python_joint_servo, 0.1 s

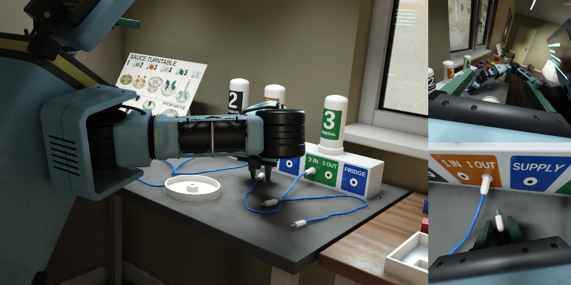R joints 131 56 -107 101 -107 51 38, 639 -298 16, 54 14 -83, 24 -97 -1, 33. L joints 103 21 -15 114 -81 73 3, 431 50 414, 8 -99 -7, -100 -8 3, 110. Torso joints 326. Camera -562 -910 467, 81 52 -26, 56 -83 6
right.servo_j([2.286, 0.984, -1.864, 1.754, -1.872, 0.882, 0.669])
right.gripper.move(0.033)
left.servo_j([1.792, 0.361, -0.259, 1.998, -1.410, 1.268, 0.048])
left.gripper.move(0.110)
torso.move(0.326)

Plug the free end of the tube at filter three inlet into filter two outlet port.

right.servo_j([2.283, 0.982, -1.863, 1.747, -1.861, 0.879, 0.662])
right.gripper.move(0.000)
left.servo_j([1.792, 0.360, -0.259, 1.996, -1.410, 1.268, 0.047])
